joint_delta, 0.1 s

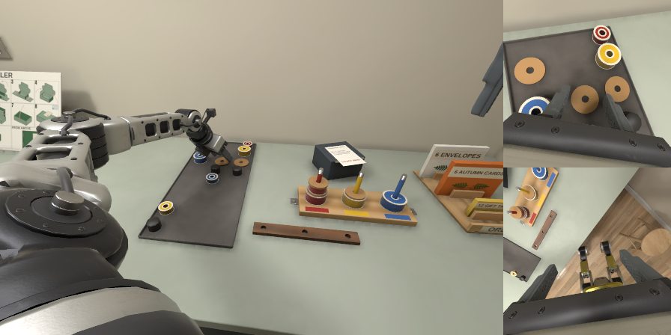R joints 129 6 -90 69 -54 106 -112, 399 15 381, 0 0 -100, 0 -100 0, 110. L joints 48 79 -59 62 -85 42 -10, 488 647 33, 57 12 -81, 21 -98 0, 59. Torso joints 356. Base. Head 48 34. Camera 100 66 447, 56 61 -56, 74 -67 0

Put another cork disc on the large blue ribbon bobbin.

L488490498489507484491500 B500500500
